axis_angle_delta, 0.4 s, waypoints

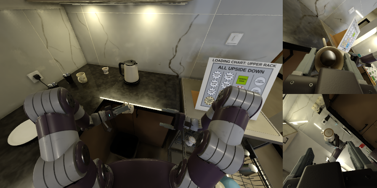R 360 -135 955, 33 94 -9, -62 15 -77, 86. L 413 110 984, 55 -83 -8, -61 -47 63, 67. Base. Head 0 43. Camera 25 0 1467, 73 0 -68, 0 -100 0

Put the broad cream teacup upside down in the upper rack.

right position: 0.4 6.0 1.6; rotation: 0.94 0.23 0.26 7.8
left position: -2.9 -6.6 0.6; rotation: -0.59 -0.12 -0.80 14.6; gripper: 5.7
base: 0.0 0.0 0.0
